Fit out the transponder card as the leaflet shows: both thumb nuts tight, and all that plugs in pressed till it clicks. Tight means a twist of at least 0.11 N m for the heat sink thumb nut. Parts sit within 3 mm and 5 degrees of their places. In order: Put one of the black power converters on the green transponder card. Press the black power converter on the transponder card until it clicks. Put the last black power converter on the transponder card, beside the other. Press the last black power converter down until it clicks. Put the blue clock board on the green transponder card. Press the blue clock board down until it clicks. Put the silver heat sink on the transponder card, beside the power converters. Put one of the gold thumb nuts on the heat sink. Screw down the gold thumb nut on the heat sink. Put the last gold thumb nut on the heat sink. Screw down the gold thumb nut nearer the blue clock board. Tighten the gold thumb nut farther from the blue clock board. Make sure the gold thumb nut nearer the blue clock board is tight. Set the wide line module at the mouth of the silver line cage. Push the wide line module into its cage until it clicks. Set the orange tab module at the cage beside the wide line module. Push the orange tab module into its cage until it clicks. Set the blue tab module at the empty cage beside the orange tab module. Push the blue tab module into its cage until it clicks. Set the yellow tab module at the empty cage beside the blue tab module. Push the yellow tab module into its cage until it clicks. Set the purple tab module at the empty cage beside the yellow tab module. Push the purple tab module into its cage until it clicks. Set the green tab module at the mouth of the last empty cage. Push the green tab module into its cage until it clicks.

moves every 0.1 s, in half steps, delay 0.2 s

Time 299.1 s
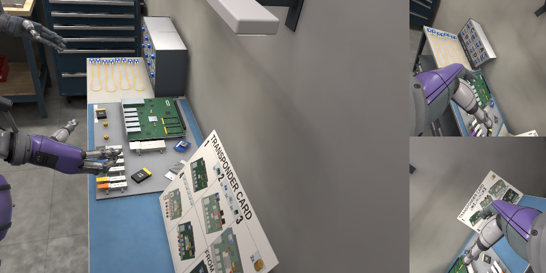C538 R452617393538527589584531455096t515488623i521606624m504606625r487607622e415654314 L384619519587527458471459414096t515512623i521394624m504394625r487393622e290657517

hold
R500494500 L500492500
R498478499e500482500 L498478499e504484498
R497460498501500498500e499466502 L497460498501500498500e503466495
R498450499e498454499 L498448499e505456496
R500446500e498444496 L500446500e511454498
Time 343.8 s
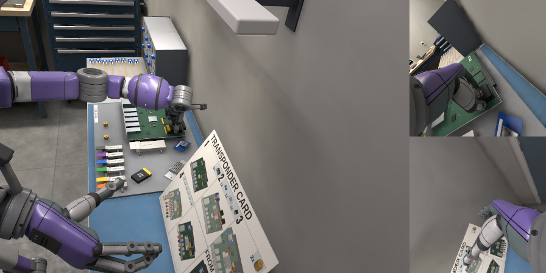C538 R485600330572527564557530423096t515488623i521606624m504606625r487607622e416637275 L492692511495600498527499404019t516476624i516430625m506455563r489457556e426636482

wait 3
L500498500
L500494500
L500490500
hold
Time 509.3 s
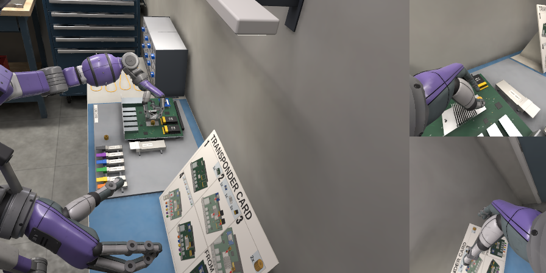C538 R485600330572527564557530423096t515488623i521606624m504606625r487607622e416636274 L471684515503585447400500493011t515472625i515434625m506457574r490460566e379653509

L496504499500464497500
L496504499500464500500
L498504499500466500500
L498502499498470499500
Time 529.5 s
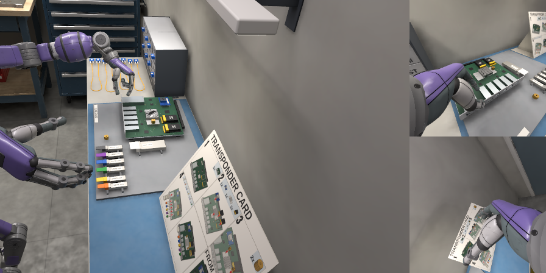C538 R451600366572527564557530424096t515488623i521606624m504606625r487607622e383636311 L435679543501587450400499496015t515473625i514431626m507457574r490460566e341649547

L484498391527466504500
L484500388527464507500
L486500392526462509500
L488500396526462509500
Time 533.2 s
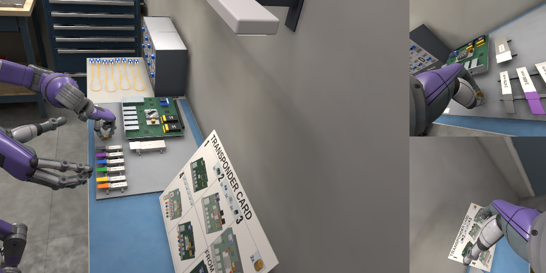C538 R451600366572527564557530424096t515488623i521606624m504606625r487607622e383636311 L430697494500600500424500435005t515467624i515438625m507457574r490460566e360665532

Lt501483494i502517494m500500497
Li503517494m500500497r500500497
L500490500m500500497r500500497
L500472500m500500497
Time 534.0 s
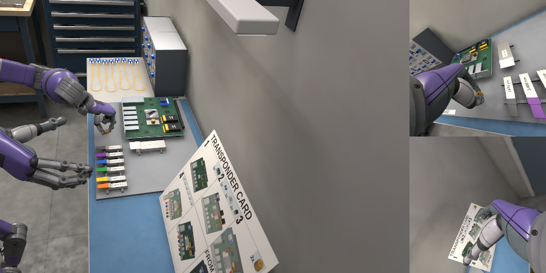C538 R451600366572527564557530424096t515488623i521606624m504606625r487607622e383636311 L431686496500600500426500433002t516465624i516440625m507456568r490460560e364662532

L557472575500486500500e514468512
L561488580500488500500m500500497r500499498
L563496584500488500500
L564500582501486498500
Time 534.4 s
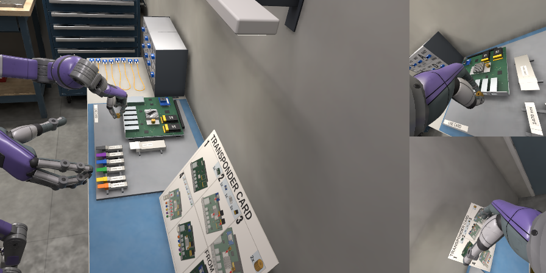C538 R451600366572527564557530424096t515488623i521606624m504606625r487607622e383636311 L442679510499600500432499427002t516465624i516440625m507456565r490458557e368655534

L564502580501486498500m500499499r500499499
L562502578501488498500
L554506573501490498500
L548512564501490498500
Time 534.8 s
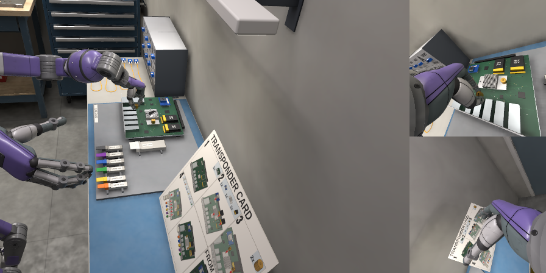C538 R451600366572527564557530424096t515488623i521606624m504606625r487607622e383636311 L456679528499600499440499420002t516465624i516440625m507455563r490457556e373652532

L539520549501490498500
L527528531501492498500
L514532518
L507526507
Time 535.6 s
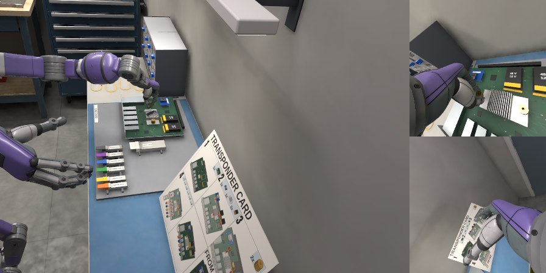C538 R451600366572527564557530424096t515488623i521606624m504606625r487607622e383636311 L466686539499600500446499416002t516465624i516440625m507455563r490457555e378651529

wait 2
L498502499
L498506496
L498506496
L500506497
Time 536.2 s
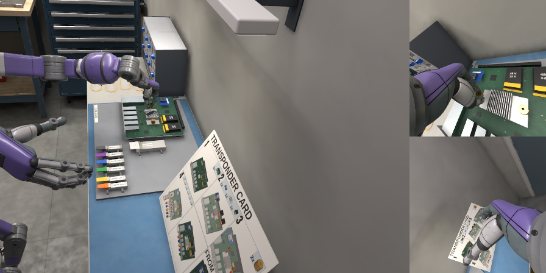C538 R451600366572527564557530424096t515488623i521606624m504606625r487607622e383636311 L465687539500600500446500416002t516465624i516440625m507455563r490457555e378651529

L500508500
L500510500
L500510500
L500510500
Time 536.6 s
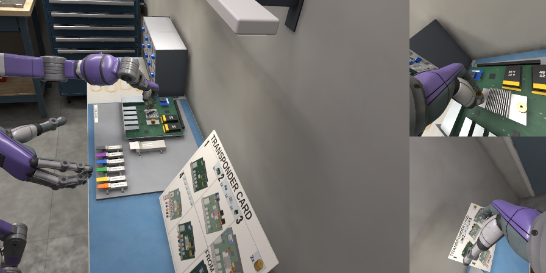C538 R451600366572527564557530424096t515488623i521606624m504606625r487607622e383636311 L465688539500600500446500416002t516465624i516440625m507455563r490457555e377652529

L500506500
hold
hold
hold
hold
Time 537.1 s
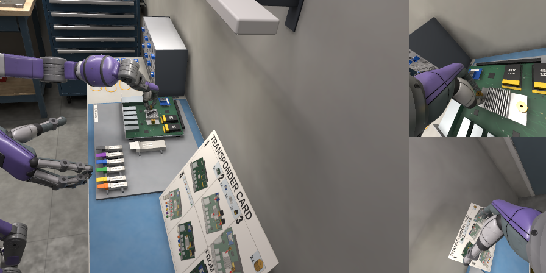C538 R451600366572527564557530424096t515488623i521606624m504606625r487607622e383636311 L465690539500600500446500416002t516464624i516440625m507455563r490457555e377652528

L500500500500544500500
L502498501500590500500
L500498500500610500500
L500498500498606499500
L501498498498602499500e483474520
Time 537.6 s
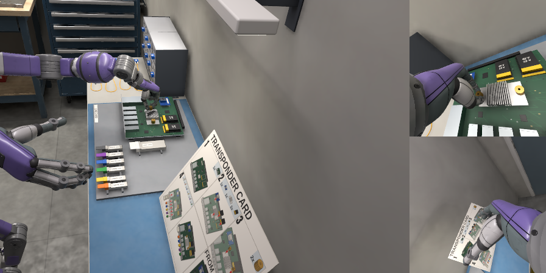C538 R451600367572527564557530424096t515488623i521606624m504606625r487607622e383637311 L465689539499600500410499456002t516464624i516440625m507455563r490457555e370652535

L501498498500598497500
L500498500500590497500
L500498500498590499500
L501498498500576500500
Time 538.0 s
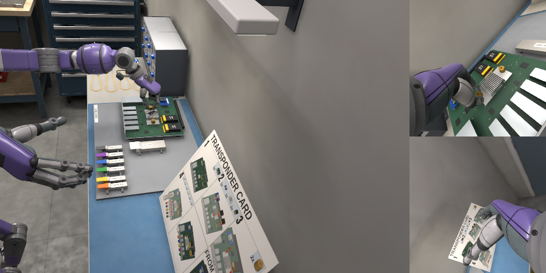C538 R451600367572527564557530424096t515488623i521606624m504606625r487607622e383636311 L465689539500600500404500527002t515464624i516440625m507455563r490457555e370647536

L502498497500544500500
L500498497500516500500t502485495
hold
hold
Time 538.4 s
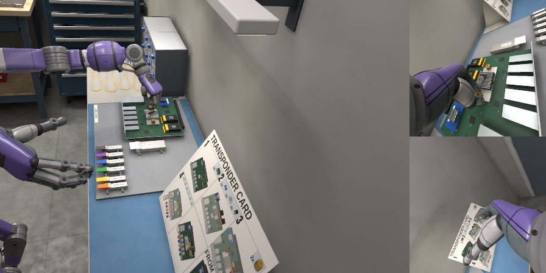C538 R451600367572527564557530424096t515488623i521606624m504606625r487607622e383636311 L465689539500600500419500559002t515465624i516441625m507455563r490457555e379643530

L501498498t502489497i502510497
L501498498500490500500t500497499i500502499
L500498500502458501500t500501500i500499500
L500498500502426501500i500498500
L498500499501410498500t501501500i500498500e444542524
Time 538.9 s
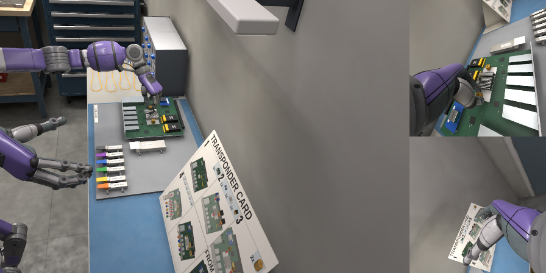C538 R451600366572527564557530424096t515488623i521606624m504606625r487607622e383636311 L466689539500600499415500553004t515467624i516440625m507455563r490457555e376645533

L498500499501406498500t501501500i500498500e467554498
L502500501501400498500
L502500501500394500500
L500500500500392500500t500502500m500501504r500502504
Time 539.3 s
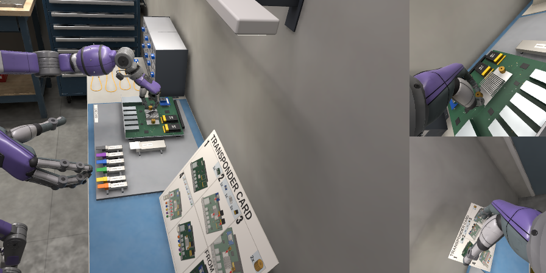C538 R451600366572527564557530424096t515488623i521606624m504606625r487607622e383636311 L465689539499600500401499490007t515468624i516437625m507455563r490457555e368654534

L500502500500390500500t500502500m500502507r500501505
L500500500501414498500t500502500i499499500m500501505r500501506
L500498500502456501500r500501506
Lt500501500m499500502r500501505
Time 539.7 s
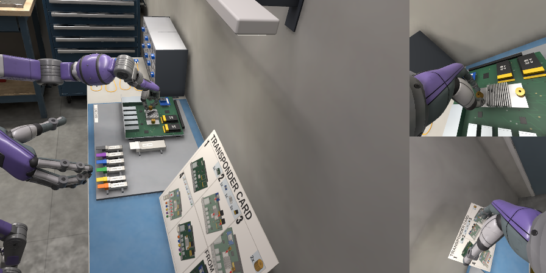C538 R451600366572527564557530424096t515488623i521606624m504606625r487607622e383636311 L466689539501600499437500423008t515470624i516437625m507457568r490458559e376656527

Lr500501504
hold
Lm500500502
Lm500500502
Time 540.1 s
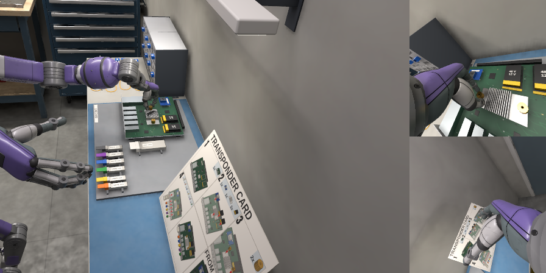C538 R451600366572527564557530424096t515488623i521606624m504606625r487607622e383636311 L465689539500600500446500416009t515471624i515435625m506457570r490460566e378656525

Lm500500502
Lm500500502
L500502500t500496500i501504500m500499503
L500502500500502500500t501485496i502514496m500499501r500500499
L500502500500504500500t500499500i500501500m500499501r500500501
Lt501493498i501507498r500500499
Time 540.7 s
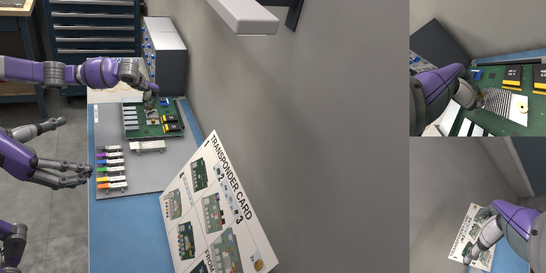C538 R451600366572527564557530424096t515488623i521606624m504606625r487607622e383636311 L465689539500600500445500416003t515467624i516439625m506457574r490460566e378656525

L500500500500524500500t503475489i505524489m500500498r500500498
L501502498500564500500t506458476i509540475m500500497r500500497
L500500500500594500500t507455471i510543470m500500497r500500497
L500500500498606499500t507457473i510542471m500500497r500500497
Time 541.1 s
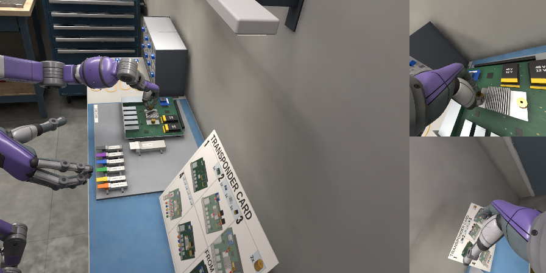C538 R451600366572527564557530424096t515488623i521606624m504606625r487607622e383636311 L465689539499600500427500431000t515464623i516441624m506456572r490460564e374656529

L500500500498608499500t506460477i509539475m500500497r500500497
L501500498498600499500t505465481i508536479m500500497r500500497
L501500498500598500500t504472486i506531484m500500497r500499497e524468500
L501500498500594500500t502478491i504523490m500500497r500499497
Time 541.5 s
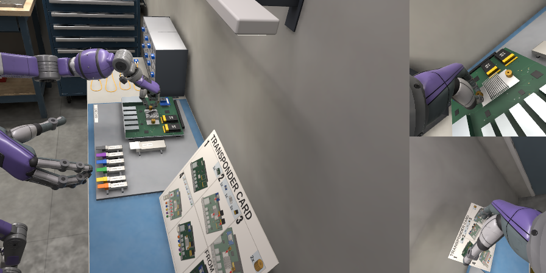C538 R451600366572527564557530424096t515488623i521606624m504606625r487607622e383637311 L465689539500600500400500502000t515463623i516441624m507456569r490460560e369653534

L501500498500586500500t502484495i503517494m500500497r500499497
L501500496498558499500t501488496i501513495m500500497r500499498
L501500496500526500500t503490497i500511496m500500497
Lt503491497i500507498m500499498r500499499
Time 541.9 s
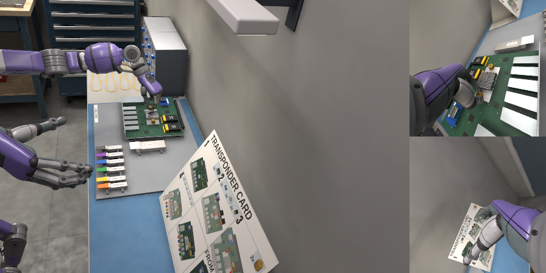C538 R451600366572527564557530424096t515488623i521606624m504606625r487607622e383636311 L466689539500600500418501557002t514466624i517442624m507456565r490458557e379645530

Lt503488496i501509497r500499499
Lt503486496i502511496r500499500
L501500498500498500500t501494498i501505498
L501500498500494500500t500501500i501500500m500501500r500501501
L500500500502468501500t500501500i500499500
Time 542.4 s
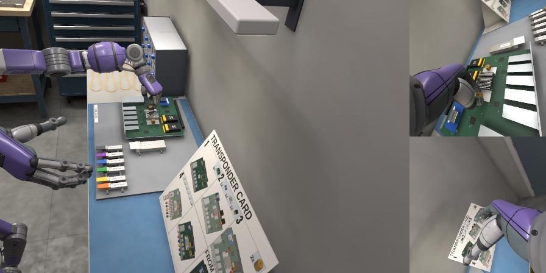C538 R451600367572527564557530424096t515488623i521606624m504606625r487607622e383636311 L466689539500600500419500559003t514466624i516441624m507455563r490457556e380645529

L500502500502434501500t500501500i500498500
L498502499500414500500t501501500i500498500e444556517
L498500499501404498500i500498500e461556499
L502500501501398498500
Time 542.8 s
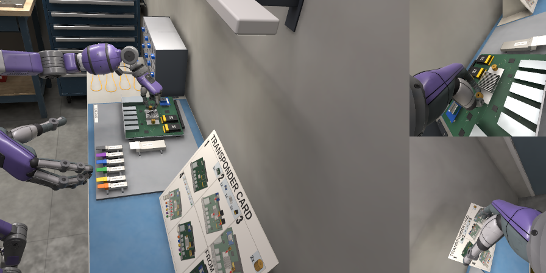C538 R451600366572527564557530424096t515488623i521606624m504606625r487607622e383636311 L466689539499600500402499522006t514469624i516439625m507456563r490458557e371652533

L502500501498394499500
L500500500498392499500t500501500i499500500m500500504r500501503
L499500502500392500500i499499500m500500506r500501505
L500500503502408501500t500501500m500500506r500501506
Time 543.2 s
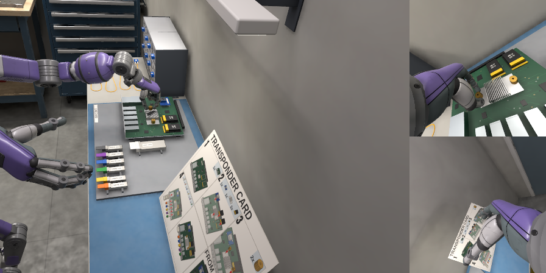C538 R451600366572527564557530424096t515488623i521606624m504606625r487607622e383636311 L466689539500600499416500446007t515469624i516438625m507456564r490458557e371659529

L500500500502448501500m500500505
Li499499501m500500505r500500503
Lm500501503r500500503
Lm499500502
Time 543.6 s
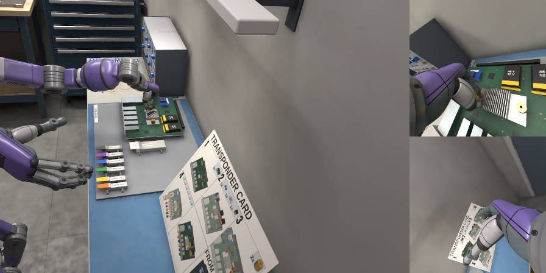C538 R451600366572527564557530424096t515488623i521606624m504606625r487607622e383636311 L466689539501600500446500416009t514470624i515436625m507457571r490459563e378659523

Lm499500502
hold
L500502500
hold
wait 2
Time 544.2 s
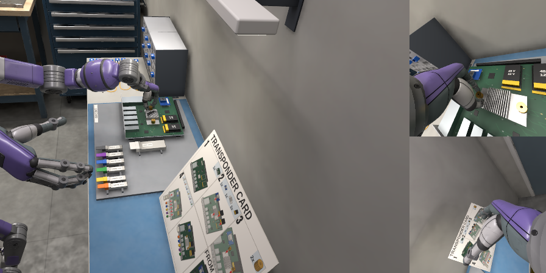C538 R451600366572527564557530424096t515488623i521606624m504606625r487607622e383636311 L465690539500600500445500416009t515470624i515436626m506457574r490459566e378659523

L502500501500502500500t501497501i501504500
Lt502486496i503516495m500499499r500500499
L500498500500502500500t500499500i500503500m500499500r500500501
L500498500500510500500t500495499i500505499r500501500
L500498500500546500500t501485495i502515494m500500498r500500498
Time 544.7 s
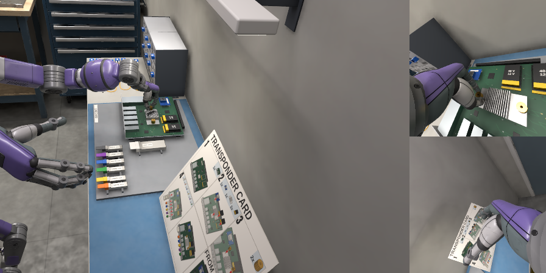C538 R451600366572527564557530424096t515488623i521606624m504606625r487607622e383636311 L466690539500600500444500417003t515467624i516441625m506456573r490459565e378659523

L500500500500582500500t503473489i505526488m500500497r500500497
L500500500500600500500t503476491i505523490m500500497r500500497
L498498499500608500500t502481493i503519492m500500497r500500497
L500500497498606499500t501483494i503516494m500500497r500500497
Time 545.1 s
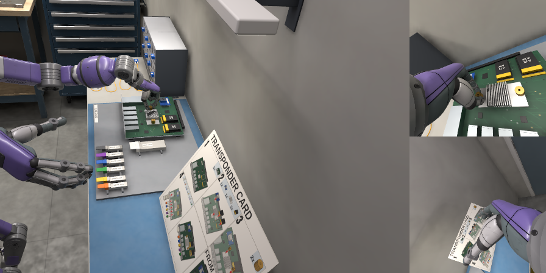C538 R451600366572527564557530424096t515488623i521606624m504606625r487607622e383637311 L466690539499600500411500455002t515465624i516442625m506456571r490460563e371659529

L501500498498604499500t500489496i502512496m500500497r500500497
L500498500498596499500t500493498i501507498m500500497r500499497e533458499
L502500501500590500500t500495498i501505498m500500497
L501500498500570500500t500497499i501504499m500500497r500499498
